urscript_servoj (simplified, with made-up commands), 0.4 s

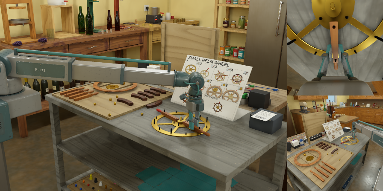R joints 46 85 212 212 0 -85 55, 661 -633 28, 0 0 -100, 98 -19 0, 17. Torso joints 606. Camera -557 -1486 703, 67 66 -33, 70 -72 0
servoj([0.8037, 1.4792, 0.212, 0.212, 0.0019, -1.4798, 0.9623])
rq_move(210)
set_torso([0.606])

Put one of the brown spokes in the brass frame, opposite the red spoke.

servoj([0.8037, 1.4733, 0.212, 0.212, 0.0018, -1.4735, 0.9623])
rq_move(231)
